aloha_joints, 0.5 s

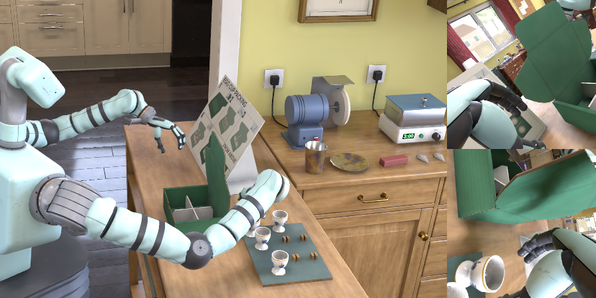R joints 52 46 -8 68 116 -99 -59, 625 -305 97, 43 8 -90, 0 100 9, 58, tips 12 4 104, 18 75 105, 3 75 105. L joints 63 35 -27 82 102 -72 9, 609 51 163, 1 -41 -91, -60 73 -34, 45, tips 13 -10 104, 18 -68 105, 3 -68 105. Torso joints 222. Base. Camera -577 -1336 1106, 64 62 -46, 71 -70 5
[1.100, 0.618, -0.474, 1.424, 1.772, -1.254, 0.150, 0.56, 0.013, -0.010, 0.104, 0.018, -0.068, 0.105, 0.003, -0.068, 0.105, 0.906, 0.804, -0.138, 1.180, 2.028, -1.719, -1.028, 0.72, 0.012, 0.004, 0.104, 0.018, 0.075, 0.105, 0.003, 0.075, 0.105, 0.222, 0.000, 0.000, 0.000]

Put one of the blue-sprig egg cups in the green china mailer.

[1.100, 0.617, -0.474, 1.423, 1.773, -1.254, 0.149, 0.56, 0.013, -0.010, 0.104, 0.018, -0.068, 0.105, 0.004, -0.068, 0.105, 0.904, 0.802, -0.137, 1.175, 2.025, -1.718, -1.035, 0.72, 0.012, 0.003, 0.104, 0.018, 0.075, 0.105, 0.003, 0.075, 0.105, 0.222, 0.000, 0.000, -0.001]
